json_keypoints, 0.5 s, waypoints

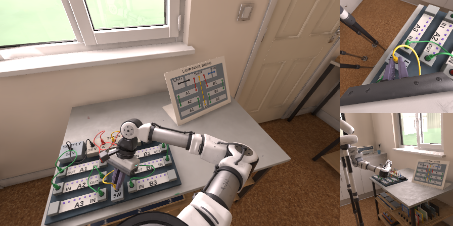R 525 103 69, -44 44 -79, 71 70 0, 11. Base. Camera 249 -23 654, 70 -20 -69, -28 -96 0
{"arm": {"points": [577.9, 50.9, 163.0, 514.4, 92.6, 68.9, 536.2, 114.2, 68.7]}, "base": [0.0, 0.0, 0.000]}

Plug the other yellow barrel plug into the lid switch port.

{"arm": {"points": [577.4, 51.3, 145.7, 517.7, 96.7, 51.5, 531.9, 110.8, 51.4]}}
